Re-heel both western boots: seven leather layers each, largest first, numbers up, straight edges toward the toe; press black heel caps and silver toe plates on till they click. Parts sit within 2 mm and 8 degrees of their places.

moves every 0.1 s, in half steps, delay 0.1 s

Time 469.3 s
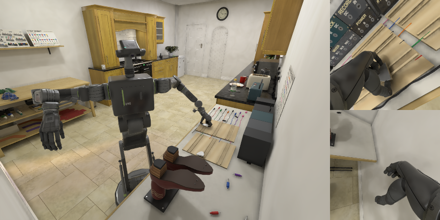C526 R375612398500600500536500407072t515504624i521590625m504592625r488591622l472596606e309582471 L595691557500600500423500563028t515483609i516424610m506456568r490460561l479460555e522594596

Rt500505500i500495500m500495500r500495500l501495502 Lm500500497r500499497l500500498
Rt500505500i500495500m500495500r500495500l500494502
Rt500505500i500495500m500495500r500495500l499494501 Li501508497m500500497l500499498
Rt500505500i500495500m500495500r500495500
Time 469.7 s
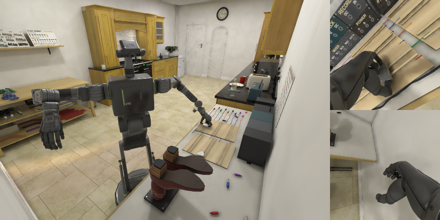C526 R375612398500600500536500407060t515510624i521584625m504585625r488585622l473589609e309582471 L595691557500600500423500563028t515483609i516424610m506456565r490459558l479460552e522594596

Rt500504500i500495500m500495500r500495500l500496500 Lm500499498r499499499
Rt500504500i500495500m500495500r500495500l500496500
Rt500504500i500495500m500495500r500495500l500496500
Rt500504500i500495500m500495500r500495500l500496500 Lt501492498r500499499l500499500
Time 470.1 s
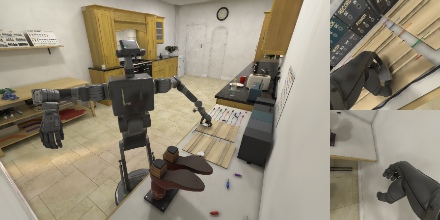C526 R375612398500600500536500407049t515515624i521578625m504579625r488579622l473582610e309582471 L595691557500600500423500563028t515483609i516424609m506455563r490458557l478459551e522594596

Rt500504500i500495500m500495500r500495500l500497500
Rt500504500i500495500m500495500r500495500l500496500
Rt500504500i500495500m500495500r500495500
Rt500504500i500495500m500495500r500495500l500496500
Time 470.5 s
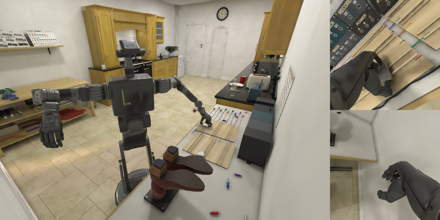C526 R375612398500600500536500407038t515520624i521571625m504573625r488573622l472578610e309582471 L595691557500600500423500563028t516483609i516424609m506455563r490458556l478458551e522594596

Rt500504500i500495500m500495500r500495500l500496500
Rt500504500i500495500m500495500r500495500l500496500
Rt500504500i500495500m500495500r500495500l500496500
Rt500504500i500495500m500495500r500495500l500496500
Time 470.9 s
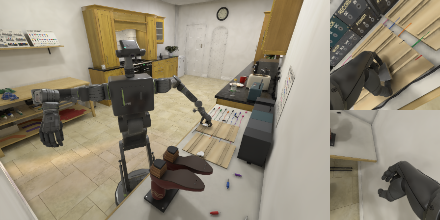C526 R375612398500600500536500407027t515524624i521565625m504567625r488567622l472573610e309582471 L595691557500600500423500563028t516483608i516424609m506455563r490458556l478458551e522594596

Rt500504500i500495500m500495500r500495500l500496500
Rt500504500i500494500m500495500r500495500l500495500
Rt500504500i500494500m500495500r500495500l500495500
Rt500504500i500494500m500495500r500495500l500494500
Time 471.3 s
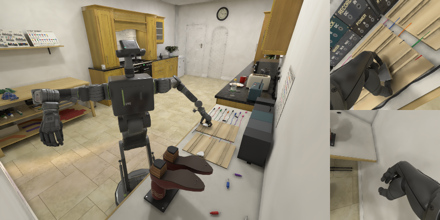C526 R375612398500600500536500407016t515529624i521559626m504561625r488561622l472568610e309582471 L595691557500600500423500563028t516483608i516424609m506455563r490458556l478458551e522594596

Rt500504500i500494500m500495500r500495500l500494500
Rt499505500i500494500m500495500r500495500l500494500
Rt499505500m500495500r500495500l500494500
Rt500505500m500495500r500496500l500494500
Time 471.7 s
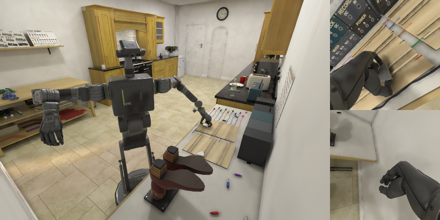C526 R375612398500600500536500407005t515534624i521552626m504555626r488554622l472560610e309582471 L595691557500600500423500563028t516483608i516424609m506455563r490458556l478458551e522594596

Rt500505500l501494500
Rt500505500l501495500 L499488497
Rt500505500 L498468492500502500500
Rt500503499i500498499 L492452471500512500500
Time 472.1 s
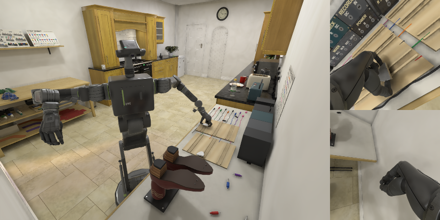C526 R375612398500600500536500407000t515539625i521551626m504551626r488551622l473554610e309582471 L595690557500600501423500563028t516483608i516424609m506455563r490458556l478458551e522594596

Rt501507497i500496498m500498499 L481446436500526500500
Rt501506498 L472446405500538500500
Rt501504499i500497499m500499499 L466448387500544500500e535460489
L463450381499546502500e543464484
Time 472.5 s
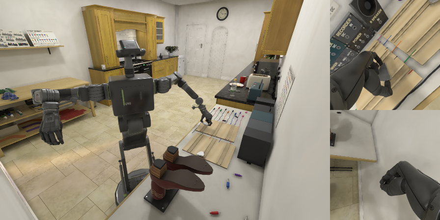C526 R375612398500600500536500407000t515541624i521551625m504550625r488551622l473553610e309582471 L591679543500600501437500578028t516483608i516424609m506455563r490458556l478458551e524585596

L460450379499544502500e547466477
L462450380500542500500e549476474
L463450381500542500500
L463450378499540502500
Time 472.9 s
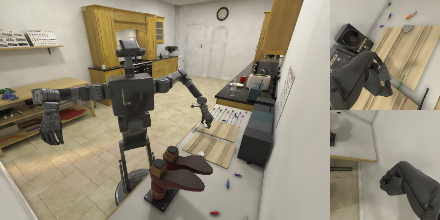C526 R375612398500600500536500407000t515541624i521551626m504550625r488551622l473553610e309582471 L583668518500600501465499594028t516483608i516424609m506455563r490458556l478458551e535577591

L462450380499538502500
L461452381500536500500
L462452380500534500500
L463450381500532500500e562514442
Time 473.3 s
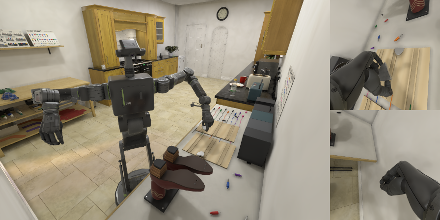C526 R375612398500600500536500407000t515541624i521551626m504550625r488551622l473553610e309582472 L574658493500600501492499600028t516483608i516424609m506455563r490458556l478458551e548574582

L462450380499532502500
L462450380499530502500
L462450380500528500500
L462450380498526499500
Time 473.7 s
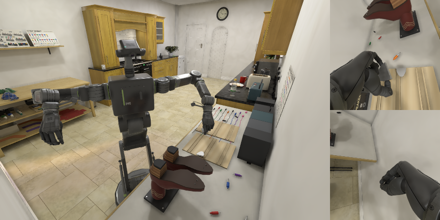C526 R375612398500600500536500407000t515541624i521551626m504550625r488551622l473553610e309582472 L566648468500600501515499599028t516483608i516424609m506455563r490458556l478458551e562577567

L463450381498526499500
L463450381500524500500
L462450380500522500500
L462452382499520502500
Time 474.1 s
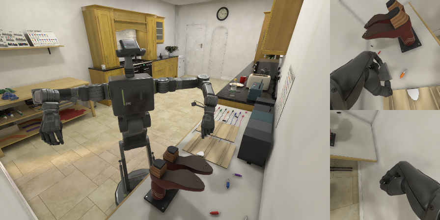C526 R375612398500600500536500407000t515541624i521551626m504550625r488551622l473553610e309582472 L559638443500600501533499595028t516483608i516424609m506455563r490458556l478458551e573580544

L462450380497518501500e518494372
L462450380498516499500e509488369
L462452380498516499500e493484371
L462464380500514500500
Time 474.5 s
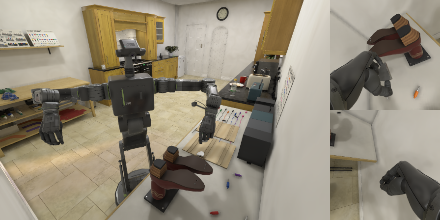C526 R375612398500600500536500407000t515541624i521551626m504550625r488551622l473553610e309582472 L550627418500600500545500589028t516483608i516424609m506455563r490458556l478458551e577579518

L461478377500512500500
L459490376498512499500
L459496373498510499500t502492499
L460500374498506499500
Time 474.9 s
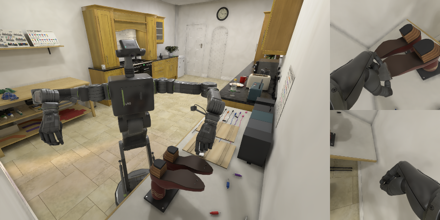C526 R375612398500600500536500407000t515541624i521551626m504550625r488551622l473553610e309582472 L542623392500600501553499585028t516483608i516424609m506455563r490458556l478458551e572578490

L460500374498504499500e420496379
L464508383498504499500
L470516397
L479532428
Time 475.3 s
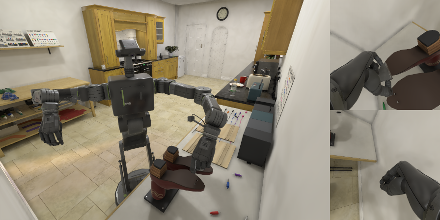C526 R375612397500600500536500407000t515541624i521551626m504550625r488551622l473553610e309582472 L533624366500600501557499582029t517483609i516424609m506455563r490458556l478458551e556578464

L491542466
L503538495
L507520504
hold
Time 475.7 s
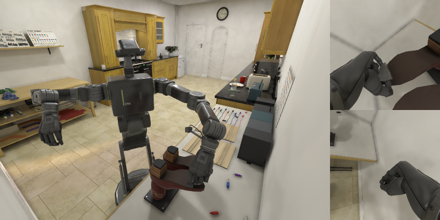C526 R375612397500600500536500407000t515541624i521551626m504550625r488551622l473553610e309582472 L531632359500600501556499583029t517483609i516424609m506455563r490458556l478458551e545583454

hold
hold
hold
hold
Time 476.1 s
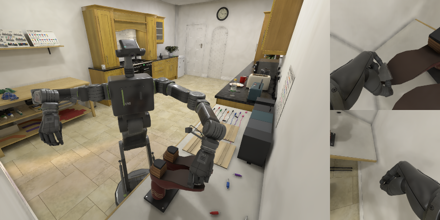C526 R375612397500600500536500407000t515541624i521551626m504550625r488551622l473553610e309582472 L531632359500600500556500583029t517483609i516424609m506455563r490458556l478458551e545583454

R503496507 L504498505t499491498
R504496509 L505498508
hold
hold
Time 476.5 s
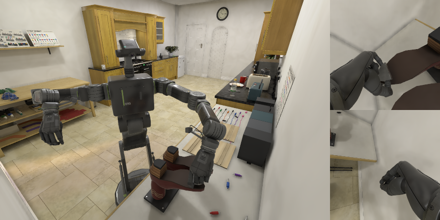C526 R375612398500600500536500407000t515541624i521551626m504550625r488551622l473553610e309582472 L532632359500600500556500583028t516483609i516424609m506455563r490458556l478458551e546583455

hold
hold
L503502502498500496500
L503506502493502493500
R502496504 L502508504493502493500
